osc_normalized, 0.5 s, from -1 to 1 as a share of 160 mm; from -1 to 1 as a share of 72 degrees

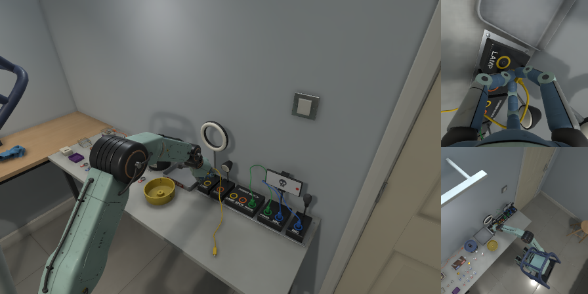R 645 126 94, 53 11 -84, 85 -7 52, 4, tips 0 -6 144, 11 2 144, -12 2 145. Base. Camera -34 -437 818, 68 49 -54, 58 -82 -1

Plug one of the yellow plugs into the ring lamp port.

[-0.027, 0.011, -0.081, -0.010, 0.000, 0.000, 0.99, 0.000, 0.000, 0.000, 0.000, 0.006, -0.006, 0.000, 0.000, 0.000, 0.000, 0.000, 0.000]
